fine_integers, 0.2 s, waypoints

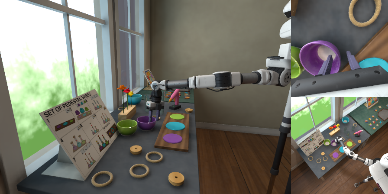R 889 261 830, 6 9 -99, -49 -87 -11, 45. Base. Camera 460 1201 1255, 45 -86 -26, -89 -46 0
88875,26124,83046,-29400,7760,-595,4505,0,0,0

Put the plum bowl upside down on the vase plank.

88873,26116,82998,-29412,7717,-590,505,27,-8,0
